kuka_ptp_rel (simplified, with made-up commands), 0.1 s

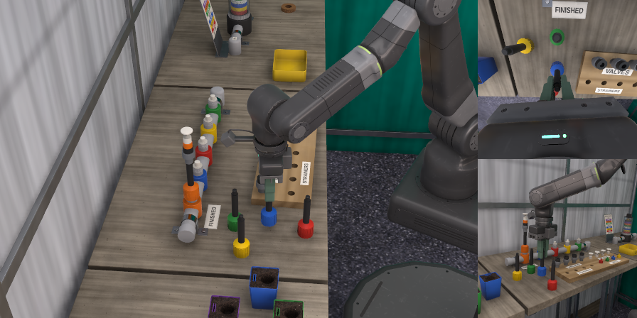R joints -63 34 80 0 67 30, 345 426 107, 0 0 -100, 55 -83 0, 14. Torso joints 404. Base. Camera -189 1369 1063, 43 -66 -62, -84 -53 -1

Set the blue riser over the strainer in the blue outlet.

PTP_REL {A1 1.59, A2 0.21, A3 -2.06, A4 -0.05, A5 1.78, A6 -5.93}
GRIP(8.4)
